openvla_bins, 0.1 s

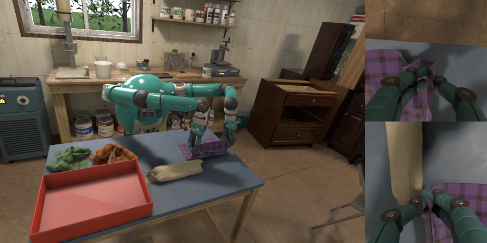R 57 147 1049, -17 95 27, -43 -32 84, 0, tips 0 -2 145, 12 -1 145, -12 5 148. L 266 122 1148, 4 93 37, 43 32 -85, 0, tips 0 8 146, 12 -4 147, -12 -4 148. Base. Camera 689, 11 -88 -46

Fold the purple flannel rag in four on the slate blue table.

129 122 123 129 127 128 0 128 128 128 128 128 128 128 128 128 129 122 124 129 128 127 0 128 128 128 128 128 128 128 128 128 128 128 128
